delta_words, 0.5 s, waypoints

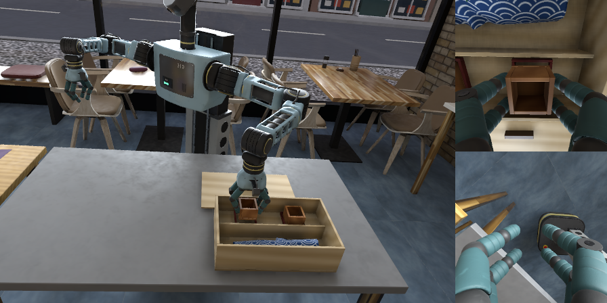R -611 544 1322, 0 100 0, 53 -1 85, 27, tips 18 -21 131, 19 21 131, -19 21 131, -19 -21 131. L 113 610 734, 0 100 0, -100 0 -6, 47, tips 18 30 130, 19 -33 131, -19 -32 131, -19 31 131. Base. Camera 704, 4 50 86, 100 -8 0

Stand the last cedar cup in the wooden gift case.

R right 0 tipaway 0 open 1t500500500i500500500m500500500r500500500 L left 2 down 23 tipaway 0 close 15t500472490i500544481m500543481r500458481 B500500500
